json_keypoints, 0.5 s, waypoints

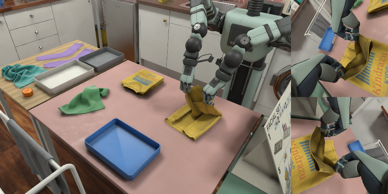R 562 -31 946, -20 -8 -98, 91 35 -21, 0, tips 13 43 100, 19 46 104, 4 48 104, -10 43 102. L 566 88 947, -19 8 -98, -90 39 21, 0, tips 13 -37 102, 17 -48 105, 3 -47 104, -10 -43 102. Base. Camera 1325 412 1534, -59 -55 -59, -68 73 0
{"right": {"points": [585.6, -21.6, 1063.4, 552.8, -34.4, 948.3, 571.0, -27.4, 944.1], "thumb": [12.9, 43.0, 100.5], "index": [18.5, 46.4, 104.4], "middle": [3.5, 47.8, 104.4], "ring": [-10.3, 43.3, 102.2]}, "left": {"points": [589.6, 78.2, 1064.6, 557.5, 91.5, 949.3, 575.5, 83.7, 945.1], "thumb": [12.9, -37.5, 102.4], "index": [17.0, -48.4, 105.4], "middle": [3.2, -46.9, 104.1], "ring": [-10.4, -42.9, 102.4]}, "base": [0.0, 0.0, 0.000]}

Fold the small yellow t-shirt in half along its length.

{"right": {"points": [623.0, -21.2, 1037.7, 584.6, -35.7, 924.5, 602.6, -28.8, 919.2], "thumb": [14.8, 53.0, 95.5], "index": [17.2, 36.6, 100.2], "middle": [3.9, 43.1, 102.0], "ring": [-10.3, 43.2, 102.2]}, "left": {"points": [626.8, 74.3, 1038.7, 589.0, 90.1, 925.5, 606.7, 82.5, 920.2], "thumb": [14.8, -52.8, 95.1], "index": [16.6, -34.9, 100.1], "middle": [3.7, -43.5, 102.9], "ring": [-10.4, -42.8, 102.4]}, "base": [-0.2, 0.0, 0.001]}
